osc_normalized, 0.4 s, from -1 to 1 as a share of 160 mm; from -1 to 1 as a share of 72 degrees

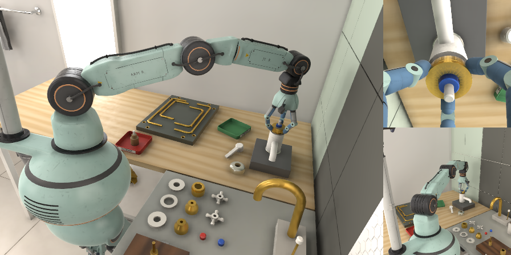R 333 -618 155, 0 0 -100, 64 77 0, 45, tips 0 -29 146, 29 15 146, -25 16 146. Base. Camera -609 -526 696, 81 22 -54, 29 -96 4

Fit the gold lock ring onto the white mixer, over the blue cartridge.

[0.002, -0.002, 0.000, 0.000, 0.003, -0.665, 0.58, 0.000, 0.000, 0.000, -0.004, 0.012, 0.000, 0.000, 0.000, 0.000, 0.000, 0.000, 0.000]
